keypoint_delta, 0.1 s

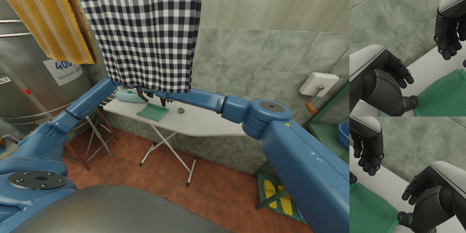R -69 494 729, -10 96 27, 24 -24 94, 29, tips 21 41 176, 30 92 178, 6 92 178, -18 93 173, -39 95 155. L -202 497 797, 27 96 11, -54 24 -81, 30, tips 21 -41 176, 30 -92 178, 6 -92 178, -18 -93 172, -39 -96 155. Camera 1465, 0 66 75, 100 0 0

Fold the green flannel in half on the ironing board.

R499506507496502486500504496t500495500i500504500m500504500r500504500l500504500 L504507505491500487497503495t500503500i500497500m500496500r500497500l500497500
